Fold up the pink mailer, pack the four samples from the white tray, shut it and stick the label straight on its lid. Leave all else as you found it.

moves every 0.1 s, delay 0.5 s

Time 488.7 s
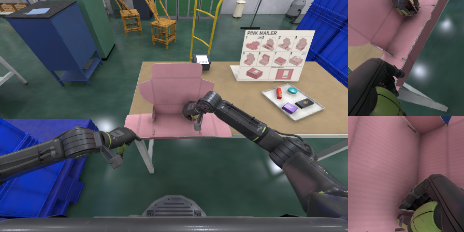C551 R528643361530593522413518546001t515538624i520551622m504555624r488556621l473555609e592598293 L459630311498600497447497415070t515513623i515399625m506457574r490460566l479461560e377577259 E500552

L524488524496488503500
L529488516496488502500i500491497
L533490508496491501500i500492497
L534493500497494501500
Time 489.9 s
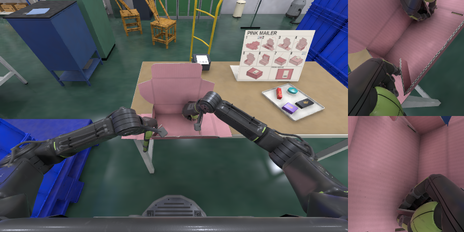C551 R528643361530593522413518546001t515538624i520551622m504555624r488556621l473555609e591598293 L481629323496599485472485405073t515513623i515393623m506457574r490460566l479461560e405596287 E500552

L499493509509498498500
L499488516514497496500i500503501
L499486519516496495500e492496497
L499490522515496496500
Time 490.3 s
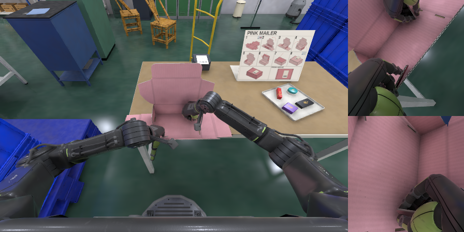C551 R528643361530593522413518546001t515538624i520551622m504555624r488556621l473555609e591598293 L486632317496599486472485405074t515513623i515391622m506457574r490460566l479461560e408599286 E500552

L500498529512498498500
L501505534508499498500
L501506534
L501504531502499499500
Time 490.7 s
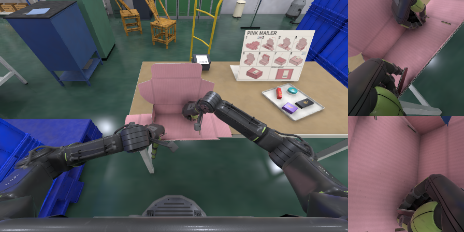C551 R528643361530593522413518546001t515538624i520551622m504555624r488556621l473555609e591598293 L486630320499600497474497403073t515513623i516393623m506457574r490460566l479461560e407599285 E500552

L501502530
L499499519503500500500t500498501
L497492495510500498500t500497501e490500490
L492488476515500497500t500497501e480503477
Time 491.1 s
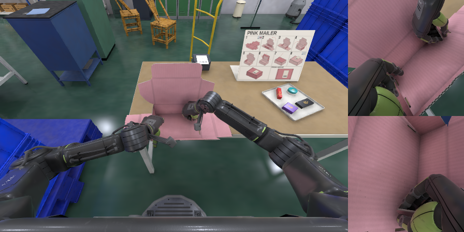C551 R528643361530593521413518546001t515538624i520551622m504555624r488556621l473555609e591598293 L486628333503599515478516404072t515513623i515394624m506457574r490460566l479461560e405598284 E500552

L481488470513499497500e473500470
L470493474509497498500t499500500e468493467
L460498480504496499500t500501500e463484466
L455502484501496500500e462476465
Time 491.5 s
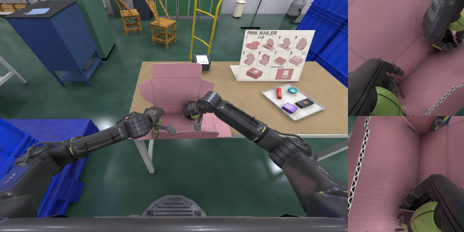C551 R528643361530593521413518546001t515538624i520551622m504555624r488556621l473555609e591598293 L486629345504598518479519404074t515514622i515394624m506457574r490460566l479461560e407598287 E500552

L453504485500495500500e464470465
L457507484500495500500t500498501i500503501
L467513484500496499500
L479514488500497499500i500502501
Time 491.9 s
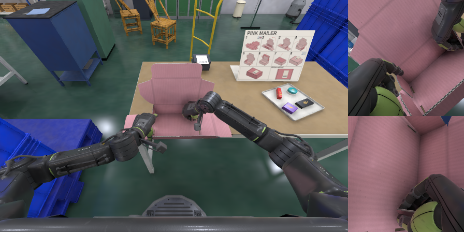C551 R528643361530593521413518546001t515538624i520551622m504555624r488556621l473555609e591598293 L478625334507593536482537409071t515511623i515394624m506457574r490460566l479461560e396597275 E500552

L491508494
L499502499
L502500501500500500500
hold
